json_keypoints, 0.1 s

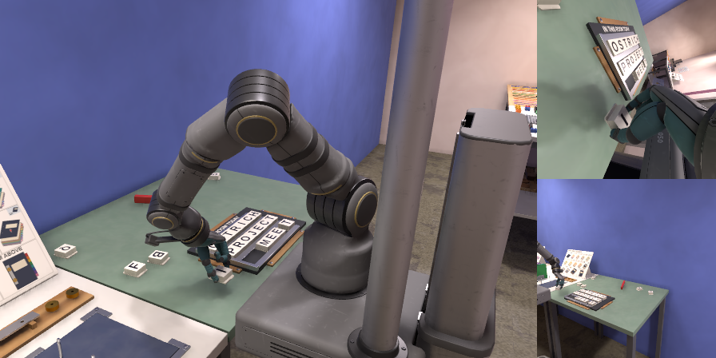R 309 16 56, -34 0 -94, 0 -100 0, 20, tips 12 16 105, 12 61 106, 6 37 56. Base. Camera -136 709 587, 41 -84 -35, -89 -45 3
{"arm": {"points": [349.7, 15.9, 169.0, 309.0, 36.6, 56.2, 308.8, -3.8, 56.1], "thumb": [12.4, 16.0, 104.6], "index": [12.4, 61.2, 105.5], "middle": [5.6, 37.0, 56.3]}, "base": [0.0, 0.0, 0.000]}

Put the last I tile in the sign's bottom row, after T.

{"arm": {"points": [349.7, 15.2, 169.0, 309.0, 28.1, 56.2, 308.9, 3.6, 56.1], "thumb": [13.4, 26.0, 102.5], "index": [14.4, 51.2, 103.6], "middle": [5.6, 37.0, 55.3]}, "base": [0.0, -16.9, 0.000]}
